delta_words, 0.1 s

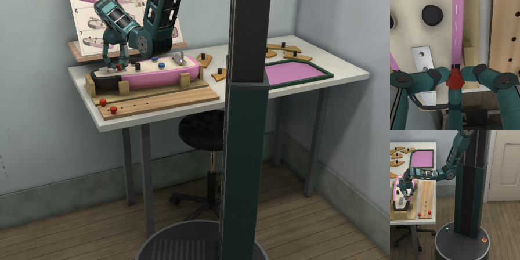R -282 622 1582, 0 100 -1, -21 0 -98, 17, tips 0 -17 151, 15 9 151, -15 9 151. Base. Camera 1549, 0 49 87, 100 -1 0

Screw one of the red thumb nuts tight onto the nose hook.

R left 12 up 10 away 31 ccw 15 open 5t500529481i465480470m535480471
